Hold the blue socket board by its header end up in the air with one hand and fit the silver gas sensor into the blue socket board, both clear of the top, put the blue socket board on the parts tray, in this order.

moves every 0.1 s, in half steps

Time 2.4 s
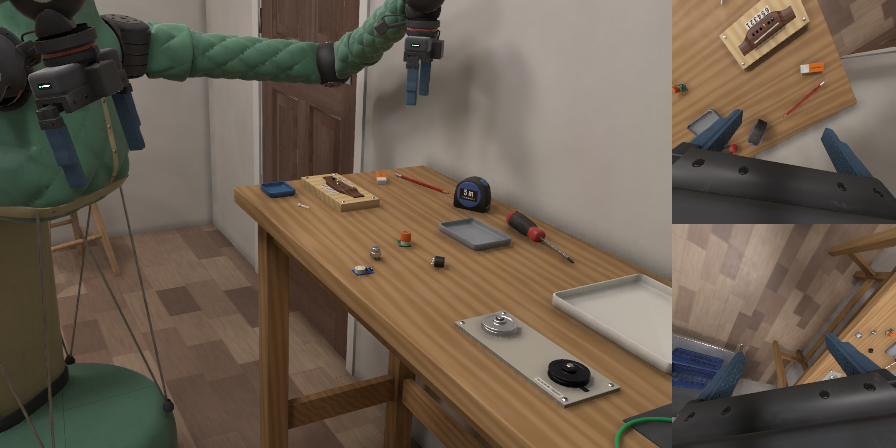C520 R431561458523597507532486594110e293505435 L542568624500600500531500595110e494565728

R497516490503496489500e492550486
R498518494501496489500e496554485
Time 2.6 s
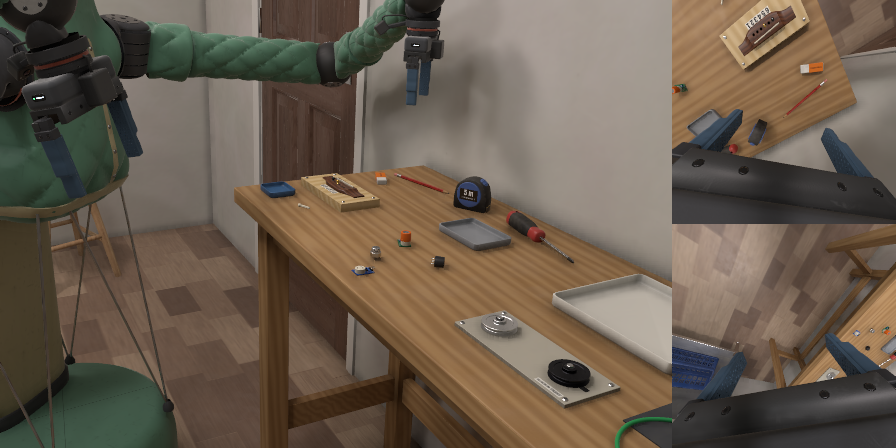C520 R431563456527596509530483594110e290510434 L542568624500600500531500595110e494565728

R503518497501496489500e501560481
R506518500503494489500e503564481
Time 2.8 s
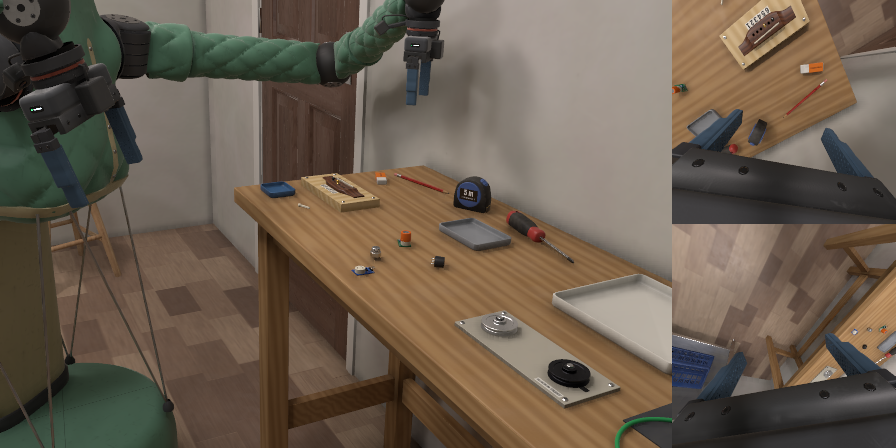C520 R431565456531595510528481594110e289515433 L542568624500600500531500595110e494565728

R509520504503494489500e511568480
R514520507501492489500e515576478
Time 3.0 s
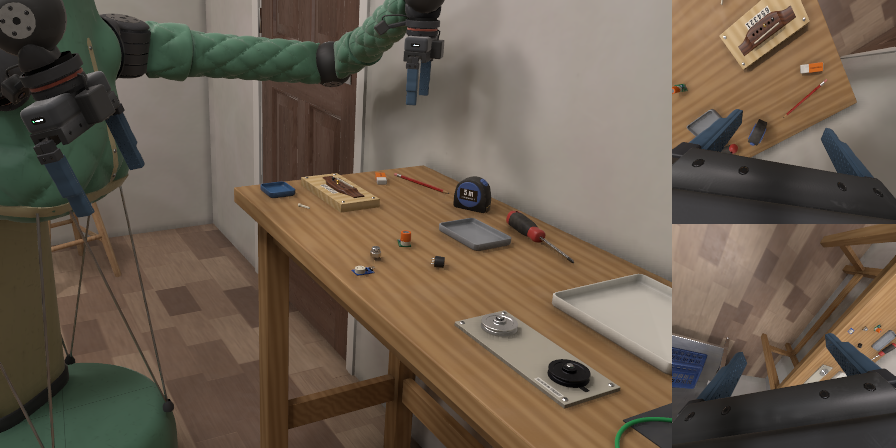C520 R432568456535593512525479594110e288521431 L542568624500600500531500595110e494565728

R517520510501492489500e523578477
R521518515501490489500e525580477
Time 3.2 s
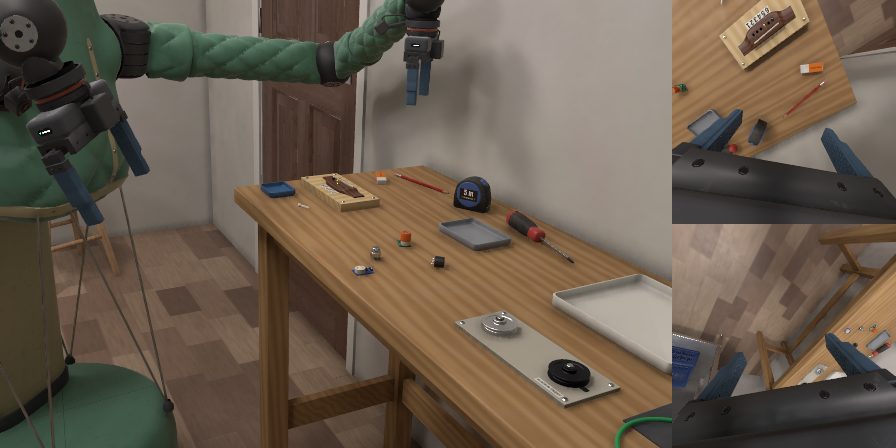C520 R435570456538592513521477595110e289527430 L542568624500600500531500595110e494565728

R523516519501490489500e529578478
R526514522501490489500e532572479
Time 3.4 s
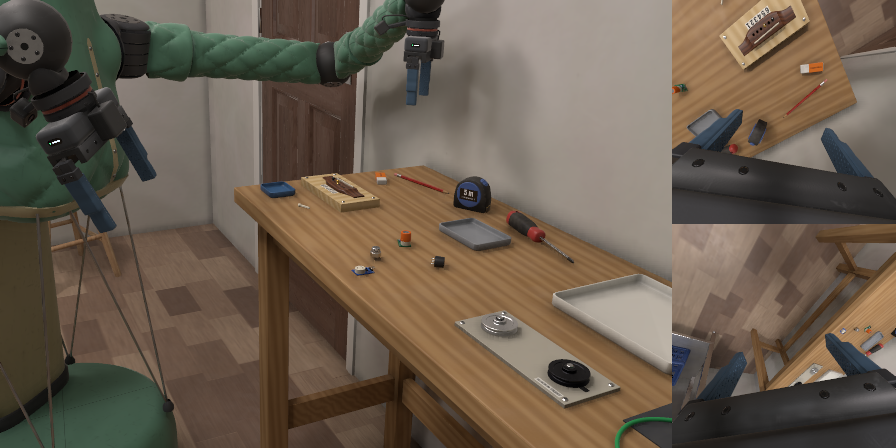C520 R437572458541590516517476596110e290533428 L542568624500600500531500595110e494565728

R529512525501490489500e538570480
R532510529499488490500e542566481
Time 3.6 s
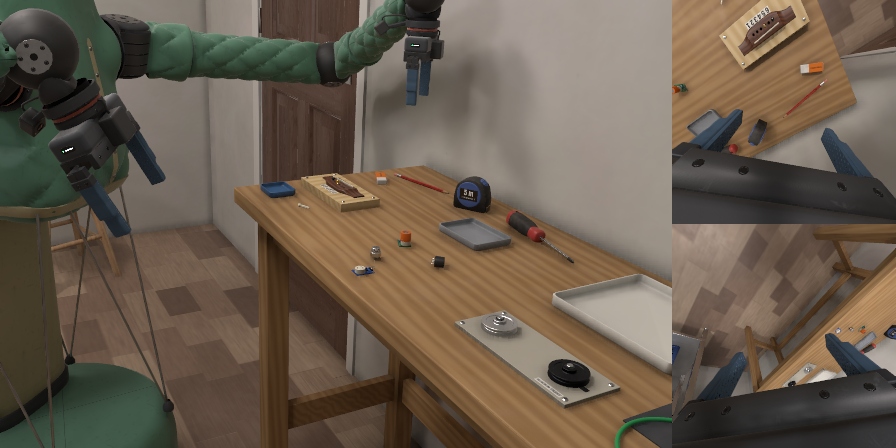C520 R440574460543588518512475596110e293538427 L542568624500600500531500595110e494565728

R535510532499486488500e546562480
R534508535499488490500
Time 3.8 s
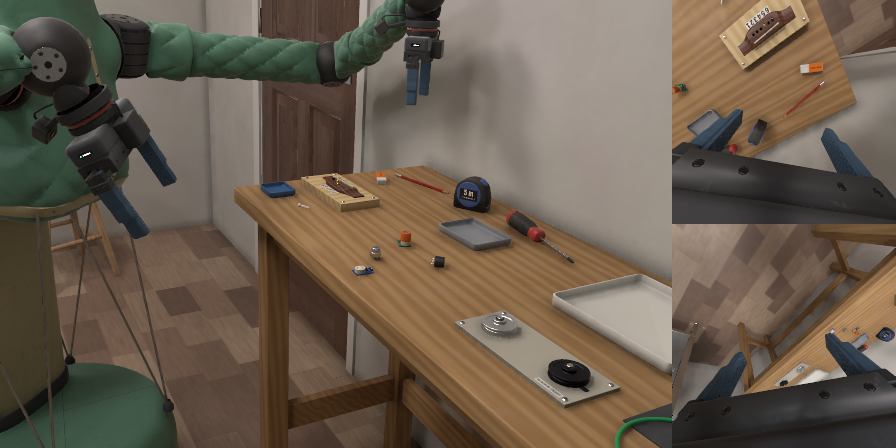C520 R444576463546587520506475597110e297544425 L542568624500600500531500595110e494565728

R534504536499488490500
R537502538497486488500e552548486 Le505502495
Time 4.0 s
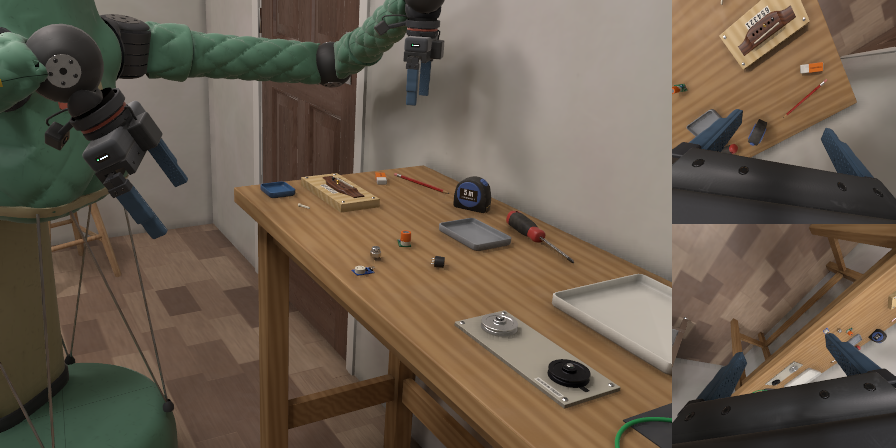C520 R448576467548585522501475597110e301548424 L542568624500600500531500595110e494565728

R537500538497486488500e553542488
R541496545497486488500e560540486
